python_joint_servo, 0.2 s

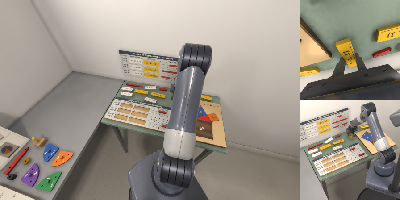R joints 37 50 87 -5 17 7, 505 -346 38, 33 -28 -90, 64 77 0, 33. Torso joints 497. Base. Camera 12 119 719, 59 -28 -76, -42 -91 0
arm.servo_j([0.651, 0.878, 1.523, -0.081, 0.290, 0.120])
arm.gripper.move(0.033)
torso.move(0.497)
base.move(0.000, 0.000, 0.000)

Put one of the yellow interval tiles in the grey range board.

arm.servo_j([0.648, 0.782, 1.523, -0.060, 0.388, 0.096])
arm.gripper.move(0.000)
